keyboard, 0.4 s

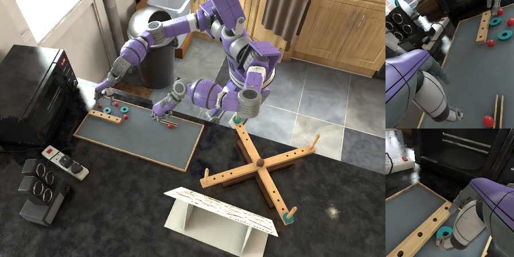R -440 1269 1024, 0 91 -42, -100 0 -1, 32, tips 15 14 125, 15 79 126, 6 44 74, -10 40 66. L -136 1213 893, 0 100 0, 94 0 34, 34, tips 15 -13 124, 14 -80 126, 7 -44 74, -10 -40 66. Base. Camera 1345, 1 82 57, 100 -1 0

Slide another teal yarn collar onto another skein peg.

R> a2 f20 w2 L> x1
